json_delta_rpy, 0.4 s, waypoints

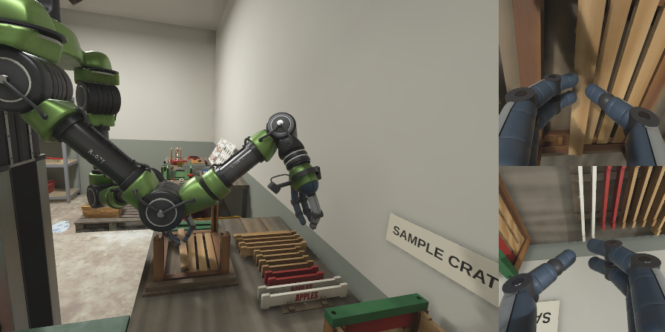R 700 -331 250, 29 4 -96, -3 100 4, 12, tips 0 -15 145, 12 14 146, -12 14 146. L 388 -26 65, 14 3 -99, 99 5 14, 8, tips 0 12 144, 12 -12 146, -12 -12 146. Base. Camera 393 -850 490, 26 95 -18, 97 -25 6

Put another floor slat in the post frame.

{"right": {"position": {"x": 0.0, "y": -0.1, "z": -0.1}, "rotation": {"roll": 0.0, "pitch": 0.1, "yaw": 0.0}, "thumb": {"thumb_x": 0.0, "thumb_y": -0.1, "thumb_z": 0.4}, "index": {"index_x": 0.0, "index_y": 0.4, "index_z": 0.1}, "middle": {"middle_x": 0.0, "middle_y": 0.4, "middle_z": 0.1}}, "left": {"position": {"x": 0.2, "y": -0.5, "z": -3.5}, "rotation": {"roll": 0.2, "pitch": 0.0, "yaw": -3.6}, "grip": 0.00, "thumb": {"thumb_x": 0.0, "thumb_y": -13.0, "thumb_z": -6.0}, "index": {"index_x": 0.0, "index_y": 10.9, "index_z": -4.9}, "middle": {"middle_x": 0.0, "middle_y": 10.9, "middle_z": -4.9}}, "base": {"forward": 0.1, "left": 0.0, "turn_left": 0.0}}
